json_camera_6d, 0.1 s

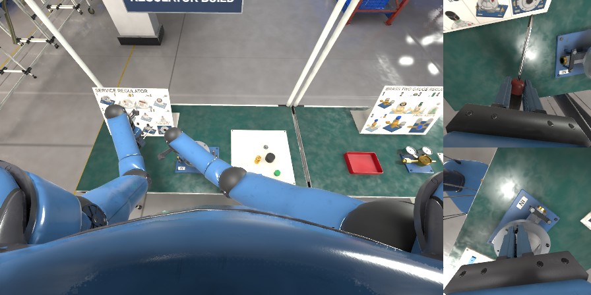R -191 57 883, 0 45 89, -70 -64 33, 8. L -425 -26 883, 2 50 86, 93 31 -21, 27. Base. Camera 942, 0 -45 -89
{"right": {"position": [-0.191, 0.057, 0.883], "rotation": [-0.717, 0.623, -0.313, -0.697, -0.638, 0.327], "gripper": 0.008}, "left": {"position": [-0.425, -0.026, 0.883], "rotation": [0.376, -0.804, 0.460, 0.926, 0.314, -0.208], "gripper": 0.027}, "base": [0.000, 0.000, 0.000]}

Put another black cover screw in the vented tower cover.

{"right": {"position": [-0.191, 0.058, 0.886], "rotation": [-0.717, 0.623, -0.313, -0.697, -0.638, 0.328], "gripper": 0.000}, "left": {"position": [-0.425, -0.026, 0.883], "rotation": [0.376, -0.805, 0.460, 0.926, 0.314, -0.208], "gripper": 0.000}, "base": [0.000, 0.000, 0.000]}
